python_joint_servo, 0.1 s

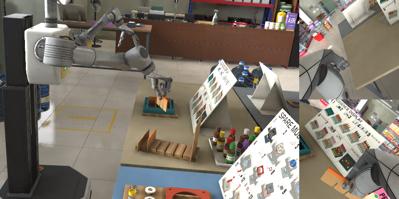R joints 67 93 -71 126 61 -43 50, 617 -355 178, 12 3 -99, 95 27 13, 0, tips 18 45 133, 18 57 135, 7 49 68, -11 47 60. L joints 1 73 34 133 78 -97 32, 453 499 247, 0 0 -100, -100 0 0, 104, tips 9 10 133, 25 -112 135, 7 -113 135, -11 -113 131. Torso joints 631. Base. Camera 447 -1812 655, 7 94 -32, 100 -5 7
right.servo_j([1.161, 1.627, -1.234, 2.204, 1.071, -0.750, 0.867])
right.gripper.move(0.000)
right.move_thumb(0.018, 0.045, 0.133)
right.move_index(0.018, 0.057, 0.135)
right.move_middle(0.007, 0.049, 0.068)
right.move_ring(-0.011, 0.047, 0.060)
left.servo_j([0.024, 1.278, 0.597, 2.315, 1.360, -1.698, 0.567])
left.gripper.move(0.104)
left.move_thumb(0.009, 0.010, 0.133)
left.move_index(0.025, -0.112, 0.135)
left.move_middle(0.007, -0.113, 0.135)
left.move_ring(-0.011, -0.113, 0.131)
torso.move(0.631)
base.move(0.000, 0.000, 0.000)

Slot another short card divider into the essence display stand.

right.servo_j([1.202, 1.567, -1.228, 2.193, 1.192, -0.726, 0.697])
right.move_thumb(0.022, 0.081, 0.113)
right.move_index(0.026, 0.022, 0.113)
right.move_middle(0.007, 0.048, 0.068)
